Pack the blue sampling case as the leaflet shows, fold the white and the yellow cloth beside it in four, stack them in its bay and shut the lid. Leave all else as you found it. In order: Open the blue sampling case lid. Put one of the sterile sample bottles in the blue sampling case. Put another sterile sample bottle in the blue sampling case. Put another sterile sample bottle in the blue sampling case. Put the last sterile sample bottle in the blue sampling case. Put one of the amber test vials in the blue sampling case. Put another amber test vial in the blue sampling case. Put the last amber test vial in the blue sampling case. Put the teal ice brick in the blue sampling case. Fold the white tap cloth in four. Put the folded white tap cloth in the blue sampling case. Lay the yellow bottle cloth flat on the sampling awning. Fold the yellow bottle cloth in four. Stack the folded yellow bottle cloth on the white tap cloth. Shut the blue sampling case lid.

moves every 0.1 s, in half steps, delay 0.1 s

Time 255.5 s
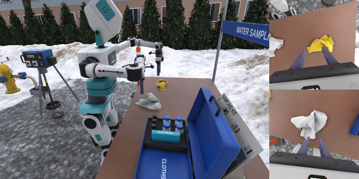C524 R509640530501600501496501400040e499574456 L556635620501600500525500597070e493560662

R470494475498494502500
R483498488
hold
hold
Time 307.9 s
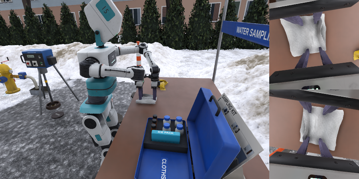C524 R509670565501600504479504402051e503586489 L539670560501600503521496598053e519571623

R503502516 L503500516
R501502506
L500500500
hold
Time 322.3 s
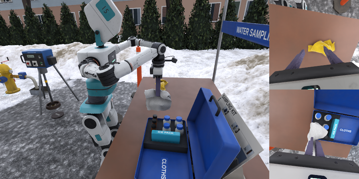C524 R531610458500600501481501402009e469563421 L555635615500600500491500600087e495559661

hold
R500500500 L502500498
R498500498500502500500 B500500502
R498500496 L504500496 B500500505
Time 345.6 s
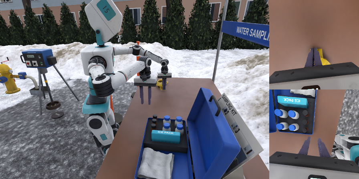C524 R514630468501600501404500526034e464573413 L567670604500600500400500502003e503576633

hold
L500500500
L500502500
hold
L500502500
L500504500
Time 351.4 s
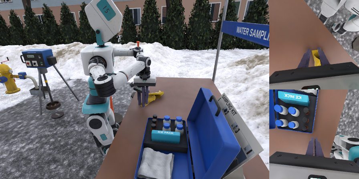C524 R514630471501600500402501521005e465574414 L509668528500600500432500574034e507575598

R494514542500476502500 L504450508500492500500
R494516544500474500500 L507454518500488500500
R496516546500474500500 L511458532500484500500
R496516546500474500500 L516464541500482502500e500472540
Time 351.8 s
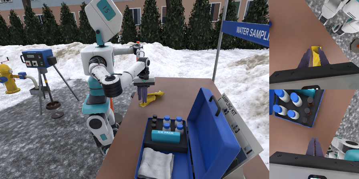C524 R512634481500600500400500501004e473576417 L510657531500600499427501569034e507569603

R496518544500474500500 L518470545500482502500
R496518542500474500500 L520476549500484500500
R496520542500474500500e537506525 L520480551500486500500
R498520544502474500500 L520486553502484500500
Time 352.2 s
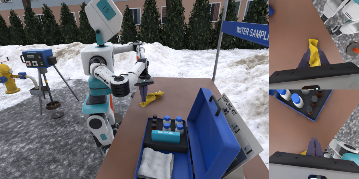C524 R511638491500600499402500481004e481578422 L514650542500600499419501558034e507564613

R498520544502474500500 L522490555502482500500e492490544
R496522544500474500500 L522494555500482500500e490488546
R496524546500474500500 L524500555500482502500e490494542
R498526550500476500500 L524504553500482502500
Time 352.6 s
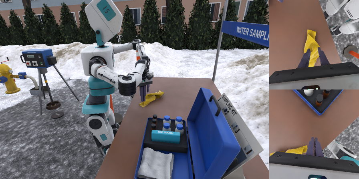C524 R511643501500600499408500461004e490580428 L519648554500600499412501547034e505562624

R498528552500476500500 L526504553500482500500
R496534556502474500500 L524506553502482500500
R498538560502474500500 L524508553502482500500
R500538558500478500500 L524510549500484500500
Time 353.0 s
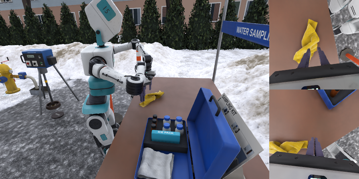C524 R510650513500600500417500444004e498585437 L525649565500600500406500534034e502562634

R500534552500482500500 L522512543500486500500
R498528540502484500500 L517512533500490500500
R499520530502488500500 L513508523500492500500
R501512518 L509506514
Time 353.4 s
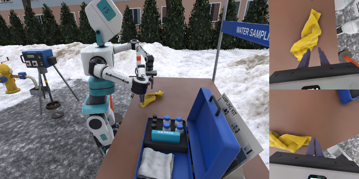C524 R510657523499600500426499433004e505590448 L529652574500600499403500525034e500564640

R500506506500498498500
hold
hold
R500500500
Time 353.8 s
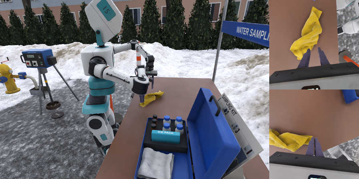C524 R510658525500600499427500432004e506591450 L530652575500600499403500524034e499565641

R500504504 L500506496
R500510508 L498514490502504500500e506496488
R502514512 L497522486502508500500e509504482
R503518514 L497526484500508498500e509510482
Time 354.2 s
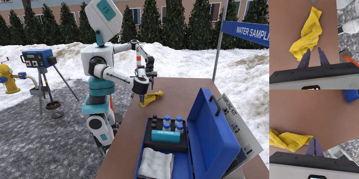C524 R510659526500600499427500432004e506591451 L530654574500600500403500526034e500564640

R503522514 L497530486500508498500e507516486
R502524510502500502500 L498530488500510500500
R500524506 L498530488500508500500
R500524500 L498532490500506500500
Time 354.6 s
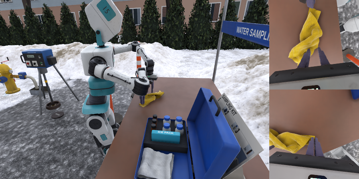C524 R510664529499600500427500432004e506594453 L529661571500600500405500532034e502568637

R500524500 L498532492
R500524500 L498532494
R500520500 L500526496
R500514500 L500520498
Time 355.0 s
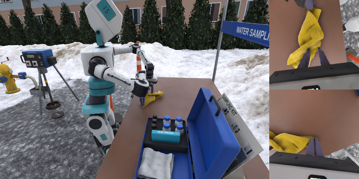C524 R510670529499600500427500432004e506597454 L528668569500600500406500534034e503572634

R500508500 L500510500
hold
hold
L492502504
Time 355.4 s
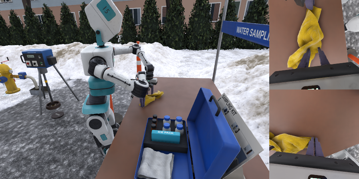C524 R510671529500600500427500432004e505597454 L529670569500600500406500534034e503574634

L484502507
L478502511
L477504513
L474504511e496494512
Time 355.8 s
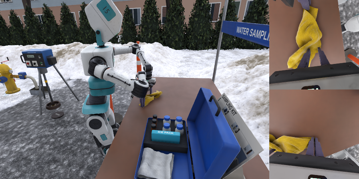C524 R510671529500600501427500432004e505597454 L525670571501600500406501534034e502573636

L474504511e494494510
L478504511e494496512
L482504511
L488504506
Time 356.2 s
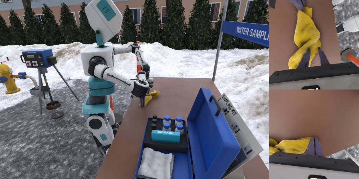C524 R510671529500600501427500432004e505597454 L520670573501600500406501534034e501572639

hold
hold
hold
L498504502498500494500
L498504502495500484500
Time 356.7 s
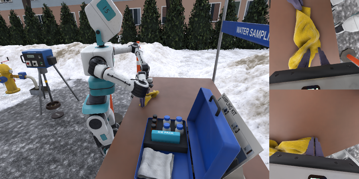C524 R510671529500600501427500432004e505597454 L519670574502600500406502534034e500572640

L498504500495500480500
L500502500495500482500
L500502500496500488500
hold
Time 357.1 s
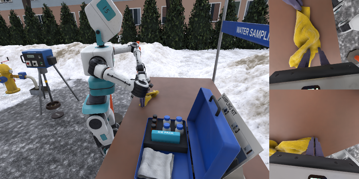C524 R510671529500600501427500432004e505597454 L519670574515599496407516534034e499571643

L500504500500500500500
hold
hold
L492504502
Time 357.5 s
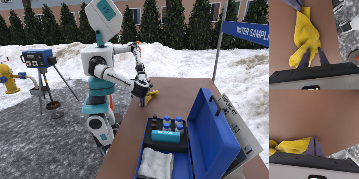C524 R510671529500600501427500432004e505597454 L519670574516599496407517534034e498571644

L484504505
L478504509
L474504511
L472504511
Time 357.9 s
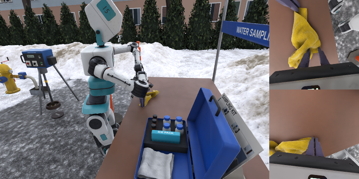C524 R510671529500600501427500432004e505597454 L515670575516599495407517534034e498572645

L472504509
L474504509
L480504509
L488504506
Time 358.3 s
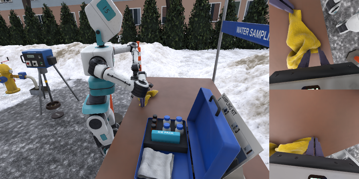C524 R510671529500600501427500432004e505597454 L510670577516599495407517534034e496572648

hold
hold
hold
L498506502504500508500e508492488
L498506502507500518500
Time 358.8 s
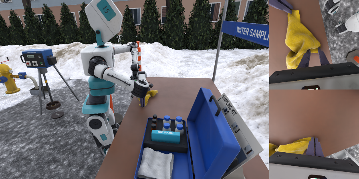C524 R510671529500600501427500432004e505597454 L509670577516599495407517534034e496572649

L500506502507500522500
L500506502507500520500
L500504500504500512500
hold
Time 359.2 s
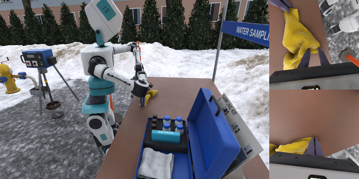C524 R510671529499600500427500432004e505597454 L509671578502600500406502534034e498571645

hold
hold
L500502500
L500504500
hold
L500506500
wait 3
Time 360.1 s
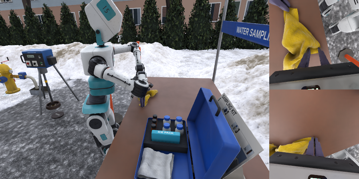C524 R510671529500600500427500432004e505597454 L509671578500600501406500534034e498571644

hold
hold
hold
L500506500500500500494
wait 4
L500506500500500500494
hold
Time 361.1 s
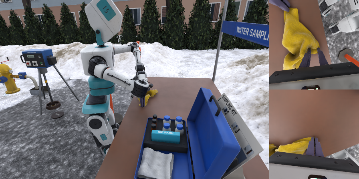C524 R510671529500600500427500432004e505597454 L509671578500600501406500534028e498571644

L500506502500500500494
hold
L500506500500500500494
hold
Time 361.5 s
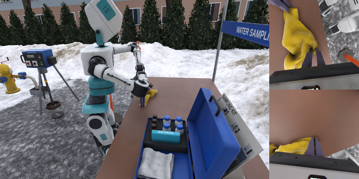C524 R510671529500600501427500432004e505597454 L509671578500600501406500534017e498571644

L500506500500500500497
hold
L500506502500500500497
hold
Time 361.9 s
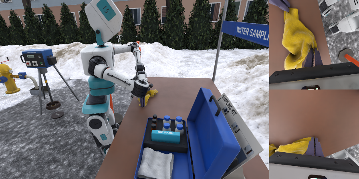C524 R510671529500600500427500432004e505597454 L509671577500600501406500534006e498571644

hold
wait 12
L500496504
L502484510500496502500
L507470516500494500500
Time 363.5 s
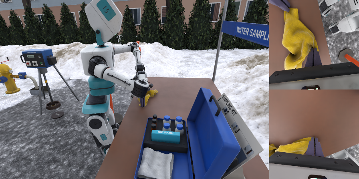C524 R510671529500600501427500432004e505597454 L508671578500600501406500534003e498571644

L511462522500492500500
L513464527500490500500
L515468531500488502500
L515474535500488502500
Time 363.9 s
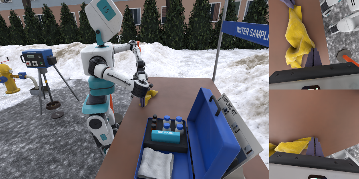C524 R510671529499600501427500432004e505597454 L511663582500600500404500528003e495567650

L518478539500490500500
L520484541500490500500
L520488541502490500500
L517492533502492500500
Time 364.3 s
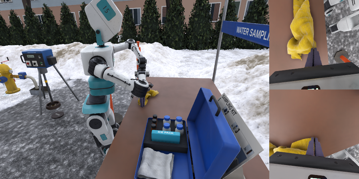C524 R510671529499600500427500432004e505597454 L514658591499600500402499520003e489564657

L513496525
L507500514500498500500
hold
hold
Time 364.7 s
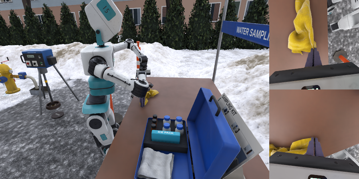C524 R510671529499600500427500432004e505597454 L517657597499600500401499516003e487564660

hold
hold
R500490500500502498500
R500480500
R500484500
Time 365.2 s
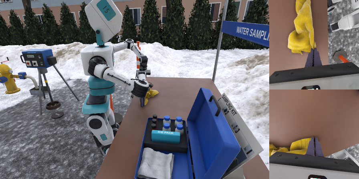C524 R510670529500600500427500432004e505597454 L517657597499600501401499516003e487564660

hold
hold
hold
R508500510498498500530 L500502494
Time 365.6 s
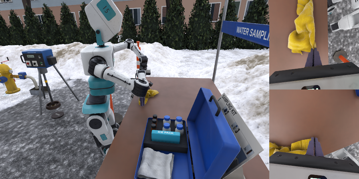C524 R510668529500600500426500432004e506596453 L517657597499600501401499516003e487564660

R515500517 L500504488500498498500
R517502519 L499506486498498498500
R515502517 L499506486
R508500512 L500502490
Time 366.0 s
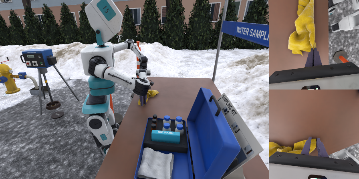C524 R513668532500600499427500432034e507596457 L517658595500600500401500515003e488565659

R504500504 L500500496
hold
hold
R498500500500488500500
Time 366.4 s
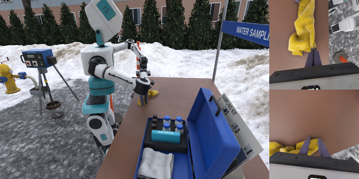C524 R514668533500600499427500432034e508596459 L517658593500600500401500515003e488565658

R496502502500478500500
R494502504500472500500
R492502506500470500500
R490506508502474502500
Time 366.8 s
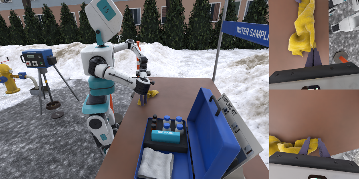C524 R513669534500600499440500420034e508596459 L517658593500600500401500515003e488565658

R490510506502480502500
R494508504500488500500
hold
hold
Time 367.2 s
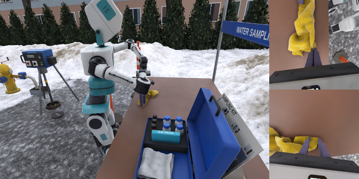C524 R512670535500600500451500413034e509596460 L517658593500600500401500515003e488565658

hold
R500502498
R500504498
R500506500
R500506500
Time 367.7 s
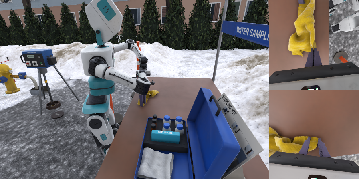C524 R512671535500600500450500413034e508596460 L517658593500600500401500515003e488565658

R500504500
R500504500
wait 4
R500506500500500500494
R500504500
hold
hold
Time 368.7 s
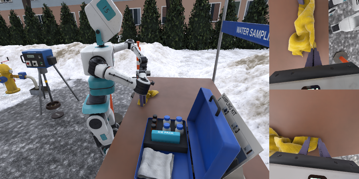C524 R512671535500600500450500413032e508596460 L517658593500600500401500515003e488565658

R500504500500500500494
hold
R500506500500500500494
hold
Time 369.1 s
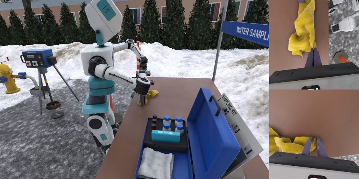C524 R512671535500600500450500413016e508596460 L517658593500600500401500515003e488565658

R500504500500500500494
hold
R498504500500500500497
hold
